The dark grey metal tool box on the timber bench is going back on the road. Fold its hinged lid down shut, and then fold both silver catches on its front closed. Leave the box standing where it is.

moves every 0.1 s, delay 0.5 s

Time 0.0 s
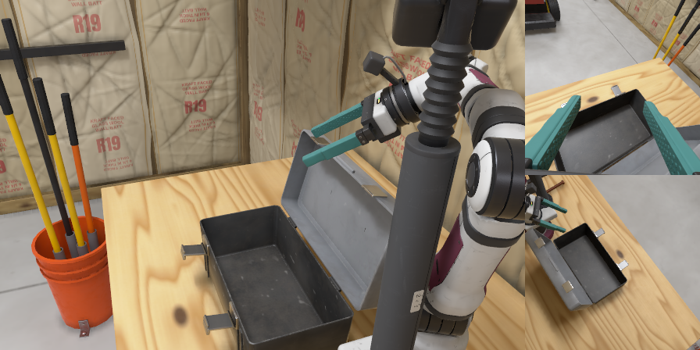C530 R517586425422557526524488596080

hold
R500503506506495494500
R500507515516487485500
R503510525524480479500
R509511531529477477500
R516512536532475476500
R520512539534474475500
R523511541535473475500
R524511542534472474500
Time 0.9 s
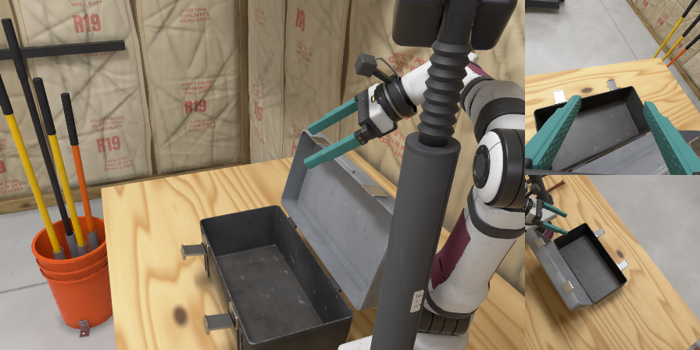C530 R518588431428565526504468594080

R525511542533472474500
R524512542532472473500
R523514540530473474500
R521516538528474474500
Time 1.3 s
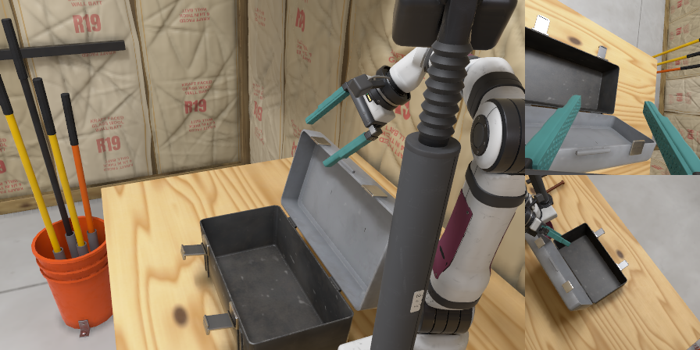C530 R525593446442574534456436564080

R518517534525476476500
R515517529521479479500
R511513520515486485500
R506506509508494492500
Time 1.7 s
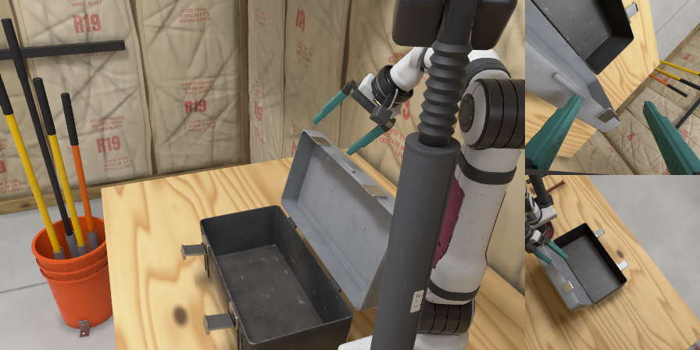C530 R534598463453576545418443509080

R502502502
hold
R500500500
R497506501
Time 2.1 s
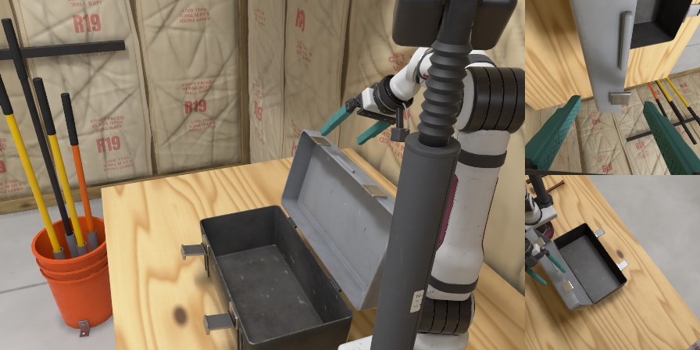C530 R540605475459574554409472470080

R493517503
R489526504
R487529503500500499500
R482520499500500495500
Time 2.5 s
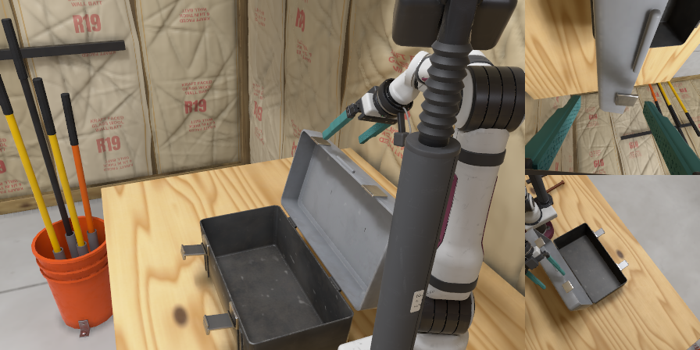C530 R541605475460573555409475468080

R477508494501499491500
R474498490502499488500
R472495489502499487500
R470495488502499487500
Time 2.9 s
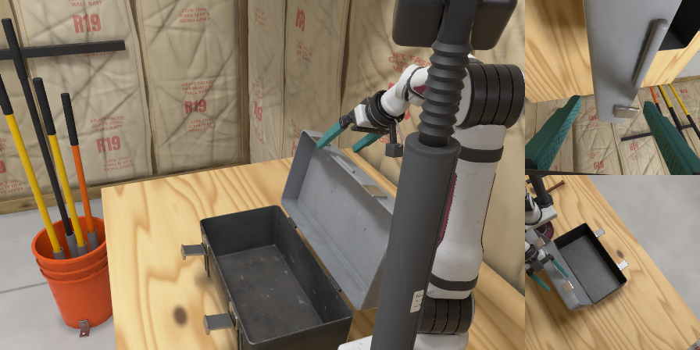C530 R537614477461574555408475468080

R469496488502500487500
R467500485502500485500
R465504481502500484500
R466508477503500483500
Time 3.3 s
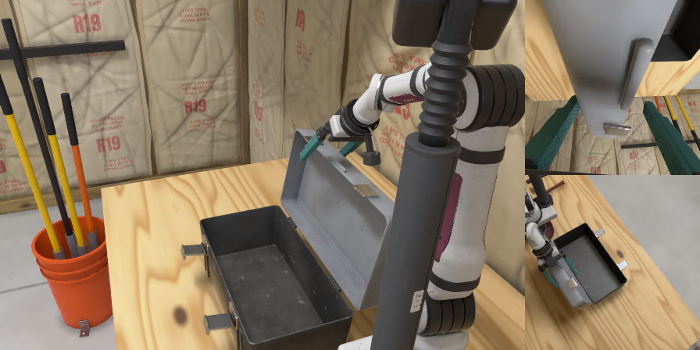C530 R527616474473578557406491467080

R467511474503500483500
R468514474503500482500
R469517474503500482500
R470521475504501482500
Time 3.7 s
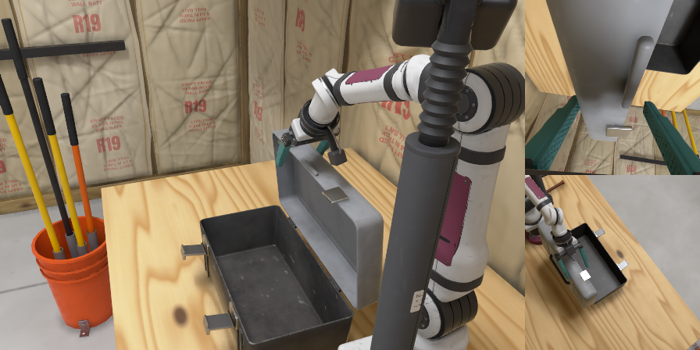C530 R513615467491580560406514468080

R472524475504501482500
R475528476503501481500
R478531477503501481500
R480534481503501481500
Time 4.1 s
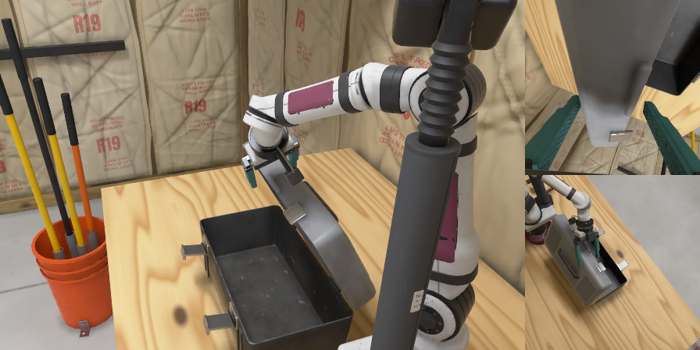C530 R500620457512576564413539470080

R482536485504502482500
R484535489503502483500
R486533492503501484500
R489527494503501487500
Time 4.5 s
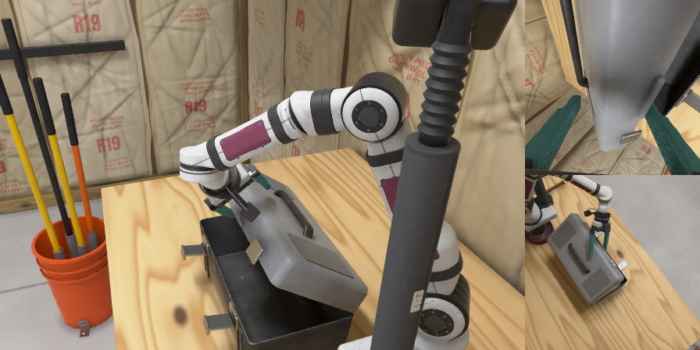C530 R489631447533566568426563475080

R490521494502500491500
R492515495501500494500
R493513495
R492510494499500500500
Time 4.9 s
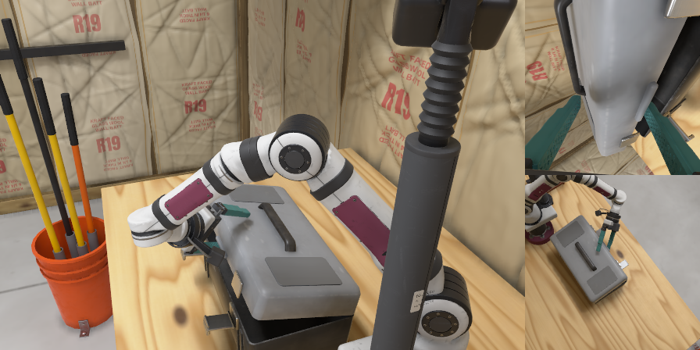C530 R481645441549551571444580481080

R490506493
R484502490499500502500
R477499487499500503500
R473501480498500505500
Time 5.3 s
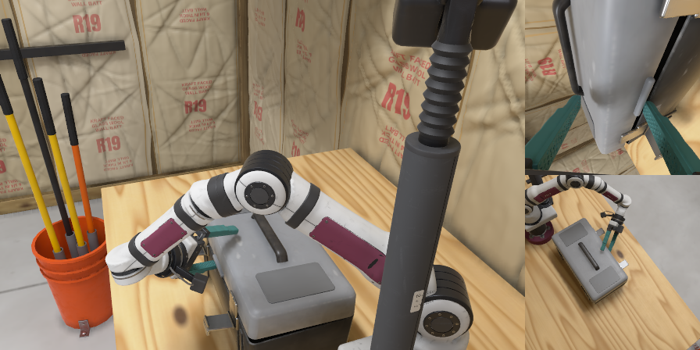C530 R478652439554544572452586484080

R471507472498499506460
R475518464497499509460
R483529460496500511460
R489536458495500513460
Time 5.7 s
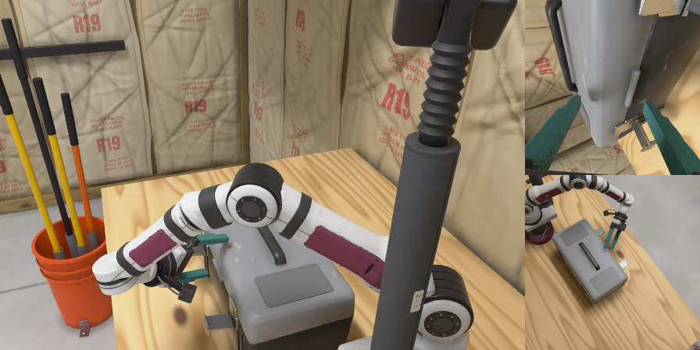C530 R471653435553546571450585483080

R492538457495500513460
R493534462495500511460
R495528470495500509467
R497518481496500506500
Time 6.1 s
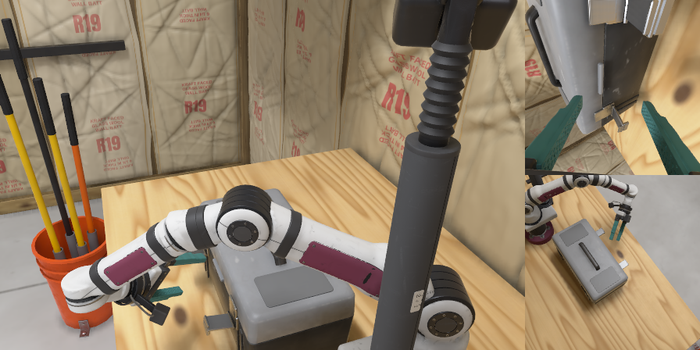C530 R461659421547554570440578480061

R499508491
hold
R500500500
hold
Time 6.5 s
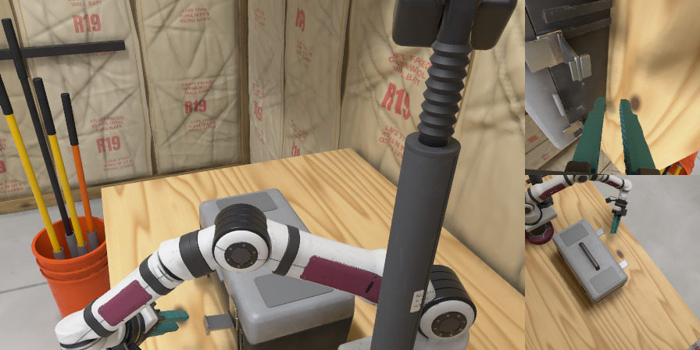C530 R458673406538564567430567476004

R506501501
R516504502
R524506502
R528505502
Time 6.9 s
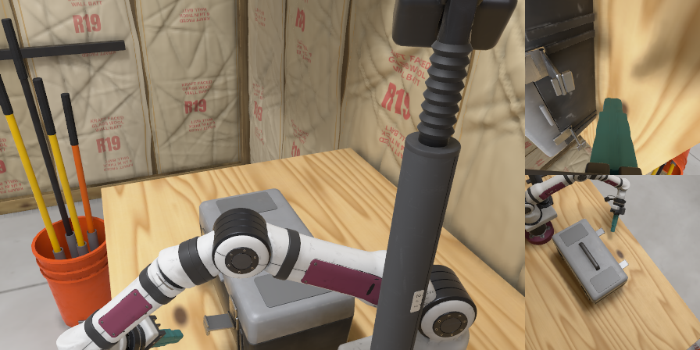C530 R458675404536566566428565475000

R523497502500500500500
R514484501
R505474500
R501471500
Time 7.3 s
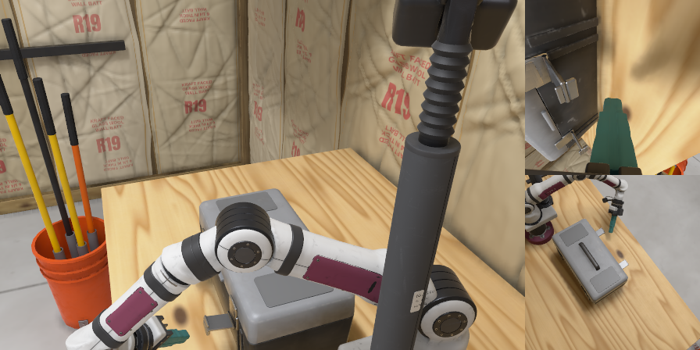C530 R463676404536566566428564474000

R504472501
R509475503
R513482505
R515489506
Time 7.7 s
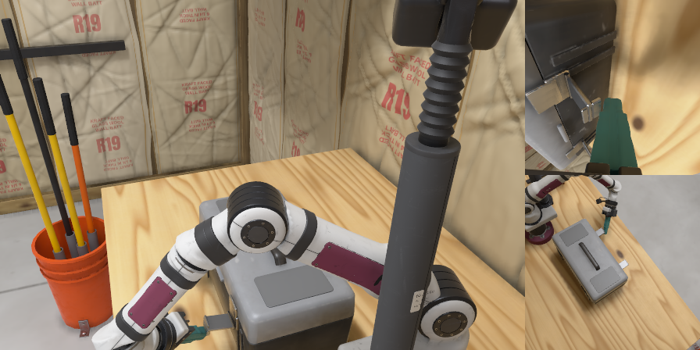C530 R470671405535567566428564474000

R513495505
R509499503
R498502503
R483505506
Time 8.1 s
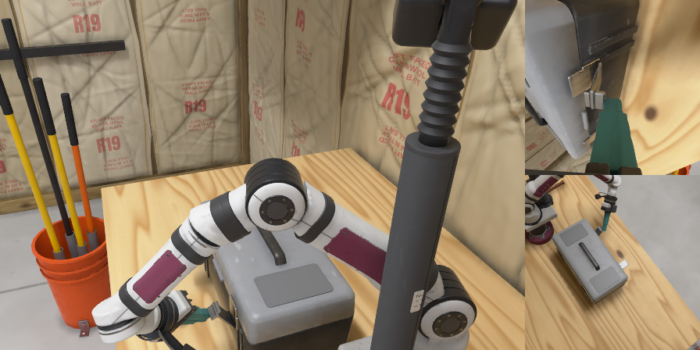C530 R473661406535567565428564474000

R473510515501500500500
R469515528502499501500
R471519539502498501500
R475521546502497501500
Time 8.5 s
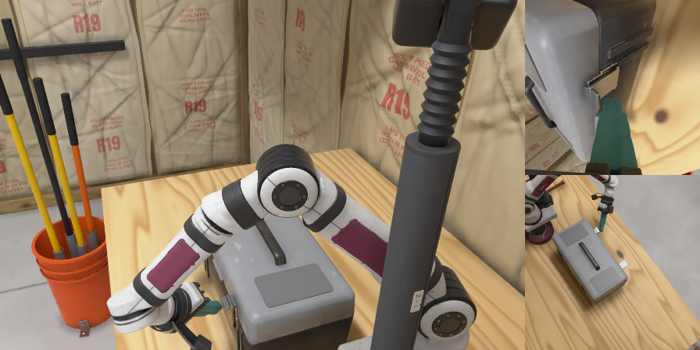C530 R476660407536567566428564474000

R477521549503497502500
R477521549503496502500
R479520549503496502500
R481518550
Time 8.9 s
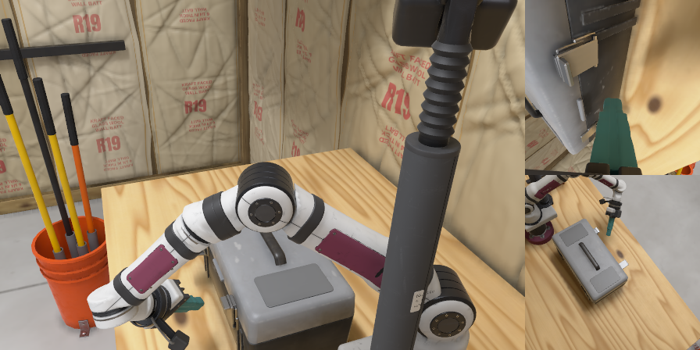C530 R465666418536565567428565475000

R485512549
R491507546501498501500
R495496535
R496484522
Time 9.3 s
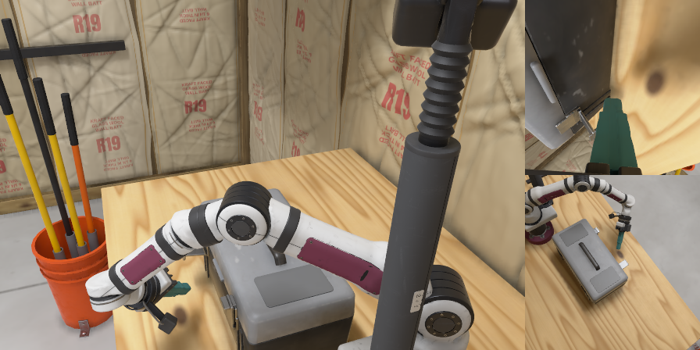C530 R456674437533563570428565475000

R497474510
R498471504
R502471503
R508473503
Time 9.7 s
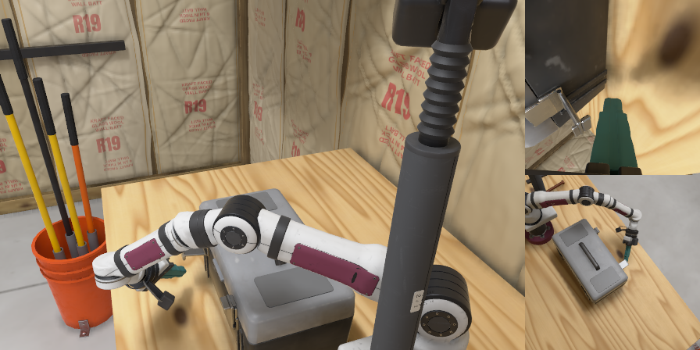C530 R452677455532563571428565475000

R513479504
R515488505
R513495505
R510498504
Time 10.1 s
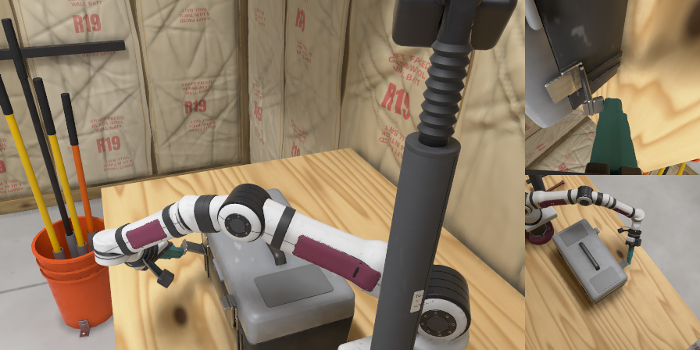C530 R451666458531563571428564474000

R506500502
hold
R501500500
hold
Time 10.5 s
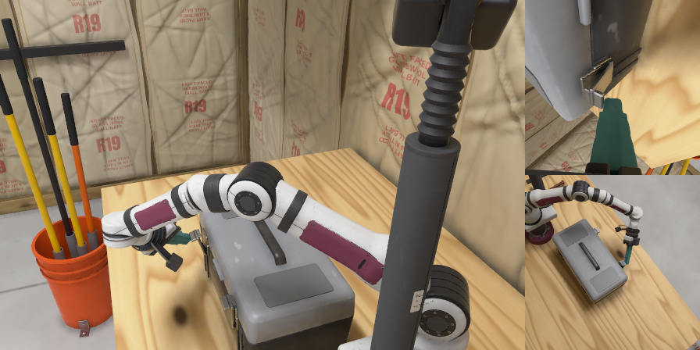C530 R457660460530563572428564474000

hold
R494495496
R484488489500500500540
R479477480500500501540
R480465473500500502540
R485456470499500503540
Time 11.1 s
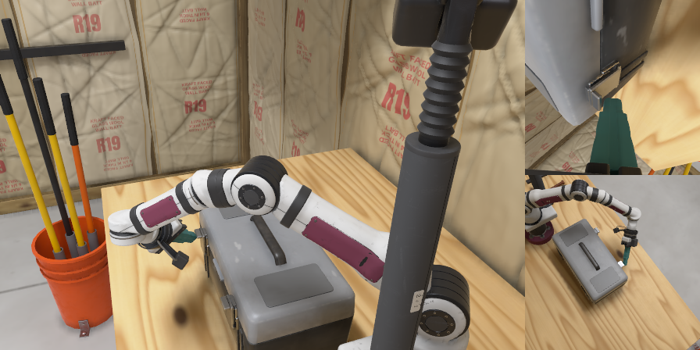C530 R458660460531563571428564474000

R490451469499500504540
R495455473499500503538
R497464478499500502500
R498477486
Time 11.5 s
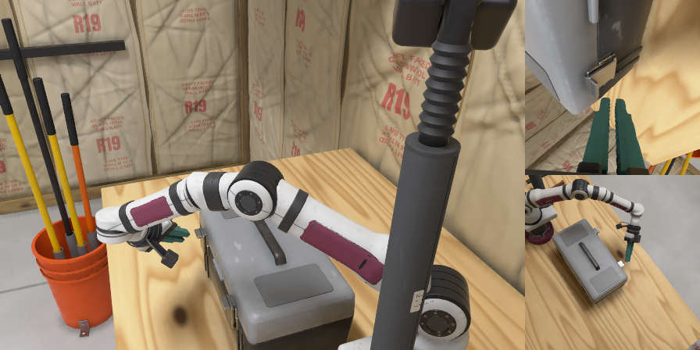C530 R452653455530563571427564474021

R499490494500501501500
hold
hold
hold
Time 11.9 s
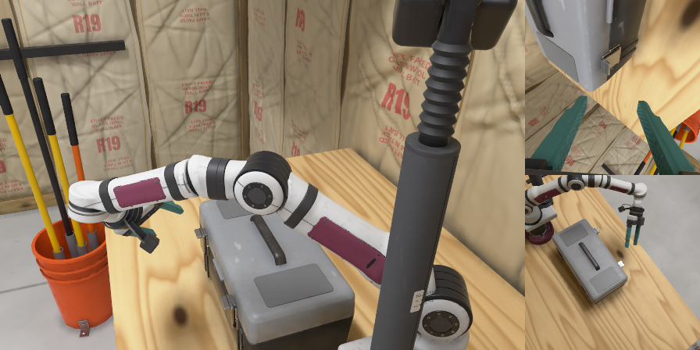C530 R448635443527566570425560473078

hold
hold
hold
hold
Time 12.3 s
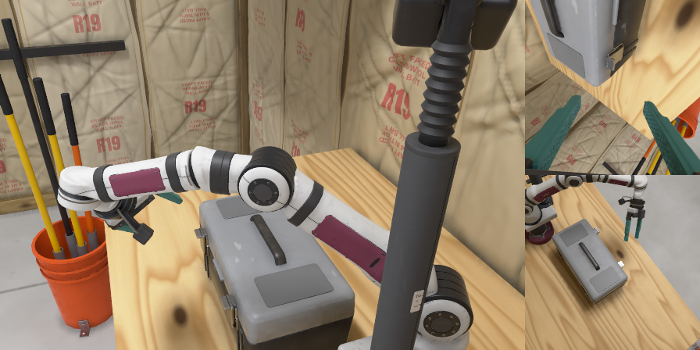C530 R448631440526566570424559473080

hold
hold
hold
hold
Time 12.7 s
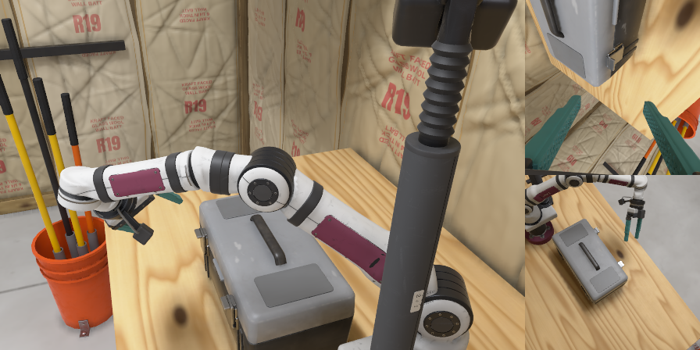C530 R448631440526566570424559473080

hold
hold
hold
hold
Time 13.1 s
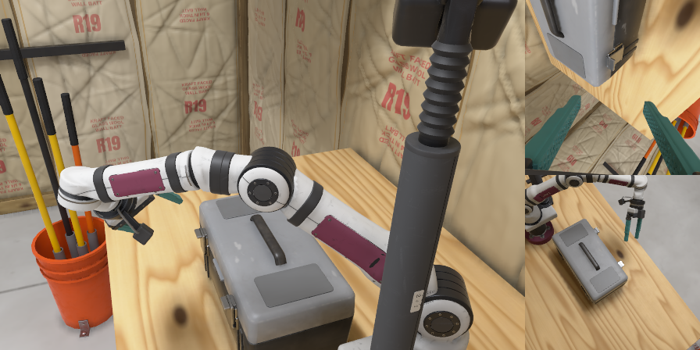C530 R448631440526566570424559473080

done
